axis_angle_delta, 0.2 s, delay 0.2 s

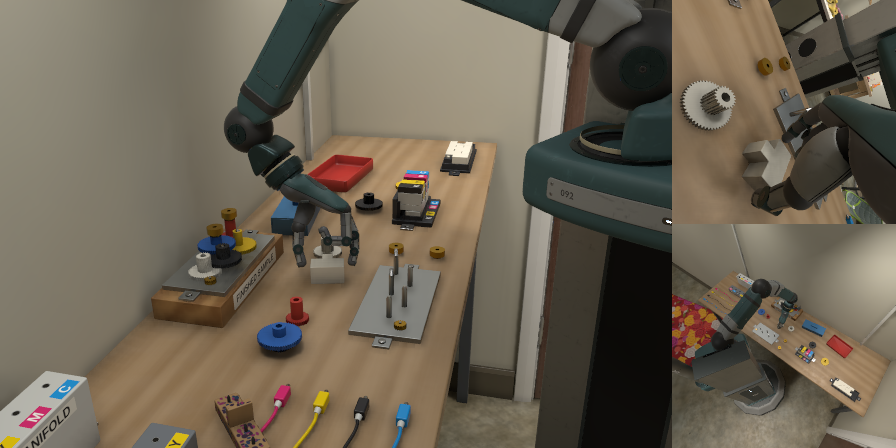R 222 -380 35, 22 24 -95, -72 70 1, 43, tips 15 7 124, 15 87 125, 6 44 74. Base. Camera 847 318 499, -62 -67 -40, -72 69 -3

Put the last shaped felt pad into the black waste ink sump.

position: 0.0 0.0 -0.3; rotation: -0.67 -0.41 -0.62 0.3; gripper: 4.2; thumb: 0.0 0.2 0.0; index: 0.0 -0.3 0.0; middle: 0.0 0.0 0.0
base: 0.0 0.0 0.0
